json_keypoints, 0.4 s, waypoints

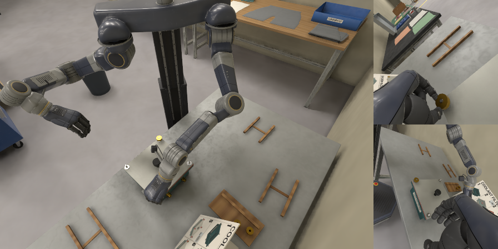R 267 -435 322, 0 -1 -100, 26 97 -1, 40, tips 15 19 124, 21 74 126, 4 74 125, -13 75 122, -28 76 109. L 538 -184 125, 1 0 -100, -50 87 0, 4, tips 12 -35 122, 15 -63 124, 6 -45 63, -10 -43 56, -22 -42 51. Base. Camera 855 -88 916, -64 10 -76, 22 97 -5
{"right": {"points": [267.5, -434.4, 441.7, 259.4, -464.0, 321.9, 275.1, -406.3, 321.5], "thumb": [15.0, 19.2, 124.4], "index": [21.3, 74.2, 125.6], "middle": [4.3, 73.6, 125.4], "ring": [-13.0, 74.7, 122.0], "little": [-27.6, 76.1, 109.3]}, "left": {"points": [536.4, -184.3, 245.3, 531.7, -173.6, 125.3, 543.5, -194.1, 125.3], "thumb": [11.9, -35.4, 122.0], "index": [15.3, -62.9, 124.4], "middle": [6.4, -45.3, 62.7], "ring": [-9.8, -42.8, 55.9], "little": [-21.9, -42.1, 50.9]}, "base": [0.0, 0.0, 0.000]}

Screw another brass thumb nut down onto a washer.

{"right": {"points": [267.2, -435.5, 441.3, 259.3, -465.0, 321.5, 274.9, -407.4, 321.2], "thumb": [15.2, 19.0, 124.4], "index": [21.3, 73.7, 125.6], "middle": [4.3, 73.5, 125.3], "little": [-28.0, 76.6, 109.3]}, "left": {"points": [527.4, -191.6, 245.0, 522.0, -183.0, 125.1, 531.6, -200.5, 125.0], "thumb": [19.5, -70.5, 104.5], "index": [24.4, -21.4, 101.6], "middle": [6.4, -45.5, 62.8], "ring": [-9.9, -43.1, 55.7], "little": [-21.3, -41.3, 50.7]}, "base": [0.4, -0.3, 0.000]}
